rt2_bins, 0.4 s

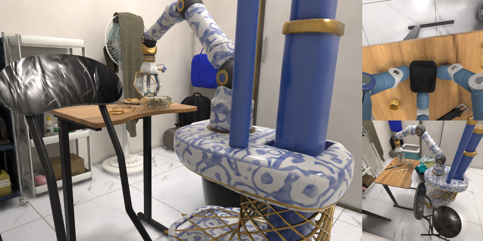R 594 -100 728, 0 1 -100, -79 61 0, 37, tips 0 -27 146, 24 15 146, -21 13 146. Base. Camera -406 757 875, 66 -72 -21, -74 -68 2

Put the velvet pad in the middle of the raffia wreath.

0 75 112 143 136 118 24 217 128 128 128 128 128 128 128 128 128 128 128 128
